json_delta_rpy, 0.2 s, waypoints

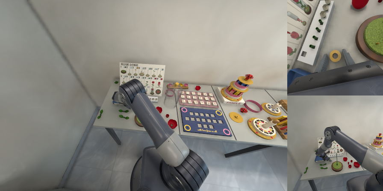R 520 290 18, 27 -49 -83, -87 -49 0, 48. Base. Head 6 50. Camera 18 163 779, 63 6 -77, 10 -100 0

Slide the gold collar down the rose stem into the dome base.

{"arm": {"position": {"x": 0.0, "y": 0.1, "z": 0.1}, "rotation": {"roll": 0.2, "pitch": -0.2, "yaw": -0.1}, "grip": 0.39}, "base": {"forward": 0.0, "left": -0.1, "turn_left": 0.0}, "head": {"pan": 0.5, "tilt": 0.1}}
